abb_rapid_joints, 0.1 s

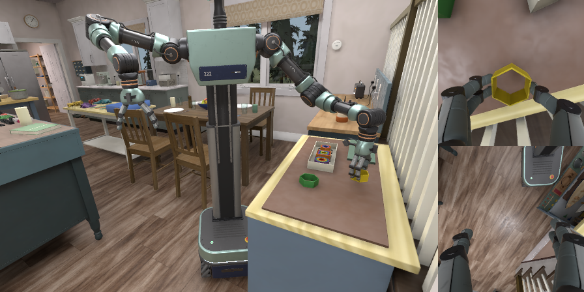R joints -19 111 130 -87 62 133, 364 -368 309, 0 0 -100, 0 100 0, 126, tips 0 -75 146, 12 74 147, -12 74 147. L joints 11 40 70 39 -85 -69, 450 533 70, 0 0 -100, -55 83 0, 55, tips 0 36 145, 12 -36 146, -12 -36 146. Torso joints 842. Base. Camera 1231 -66 534, -93 2 -36, 4 100 -5
T_ROB_R: MoveAbsJ [-19.1,111.2,130.1,-86.6,62.0,132.8], vmax, fine, tool0;
T_ROB_R: g_MoveTo 126.1;
T_ROB_R: Set_thumb [0.0,-74.9,145.6];
T_ROB_R: Set_index [11.5,73.7,146.7];
T_ROB_R: Set_middle [-11.5,73.7,146.7];
T_ROB_L: MoveAbsJ [11.1,39.9,69.5,39.0,-85.0,-69.5], vmax, fine, tool0;
T_ROB_L: g_MoveTo 55.3;
T_ROB_L: Set_thumb [0.0,36.4,145.0];
T_ROB_L: Set_index [11.5,-36.1,146.2];
T_ROB_L: Set_middle [-11.5,-35.9,146.2];
Set_torso [841.5];
Set_base [0.0,0.0,0.0];

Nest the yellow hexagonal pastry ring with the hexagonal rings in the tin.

T_ROB_R: MoveAbsJ [-18.9,111.0,130.2,-86.7,62.1,132.9], vmax, fine, tool0;
T_ROB_R: Set_index [11.5,73.6,146.8];
T_ROB_R: Set_middle [-11.5,73.6,146.8];
T_ROB_L: MoveAbsJ [3.8,45.1,79.5,45.0,-86.3,-63.9], vmax, fine, tool0;
T_ROB_L: g_MoveTo 40.4;
T_ROB_L: Set_thumb [0.0,25.0,143.0];
T_ROB_L: Set_index [11.5,-27.4,145.2];
T_ROB_L: Set_middle [-11.5,-27.2,145.1];
Set_base [-0.1,0.1,0.0];
